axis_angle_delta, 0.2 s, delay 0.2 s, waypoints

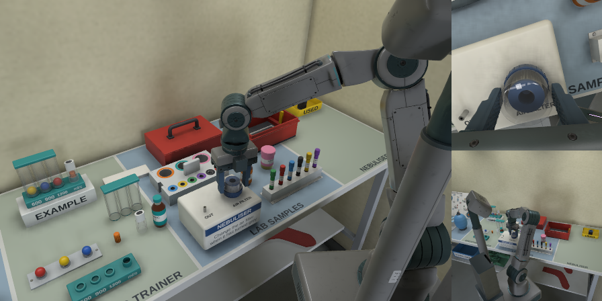R 283 381 124, 1 0 -100, 35 -94 0, 61. Camera -427 446 736, 82 -5 -57, -5 -100 1

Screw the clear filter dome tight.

position: 0.2 -0.3 0.1; rotation: 0.00 0.00 1.00 35.9
